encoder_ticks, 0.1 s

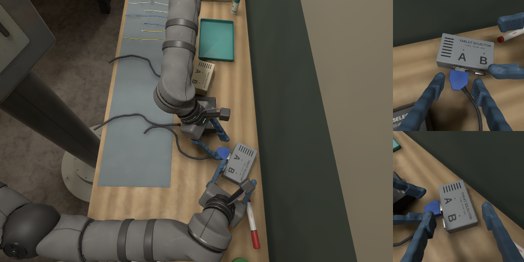R joints 64 8 -45 47 -120 83 -83, 724 31 934, 14 73 -67, 98 -19 0, 83. L joints 95 28 -114 102 -150 72 68, 648 101 909, 60 -2 -80, -4 -100 0, 49. Camera 638 -146 1583, -10 36 -93, 91 40 6
2780,2141,1531,2581,681,2996,1108,83,3130,2372,752,3205,345,2862,2821,49

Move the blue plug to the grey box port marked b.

2779,2142,1531,2585,680,2994,1110,83,3127,2374,755,3200,346,2851,2816,49
